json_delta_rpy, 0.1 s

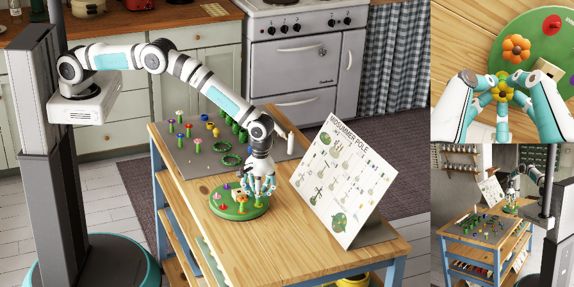R 723 -251 879, 0 0 -100, 5 100 0, 30, tips 0 -23 146, 22 -7 146, 14 19 146, -13 19 146, -21 -7 146. Base. Camera 740 -1981 2073, -8 86 -50, 100 9 -1

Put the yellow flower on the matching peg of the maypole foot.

{"arm": {"position": {"x": 0.1, "y": 0.0, "z": -0.7}, "grip": 0.09, "thumb": {"thumb_x": 0.0, "thumb_y": -1.6, "thumb_z": 0.5}, "index": {"index_x": 2.5, "index_y": -0.9, "index_z": 1.0}, "middle": {"middle_x": 2.3, "middle_y": 2.6, "middle_z": 1.4}, "ring": {"ring_x": -2.4, "ring_y": 2.4, "ring_z": 1.4}, "little": {"little_x": -1.8, "little_y": -0.7, "little_z": -0.3}}}
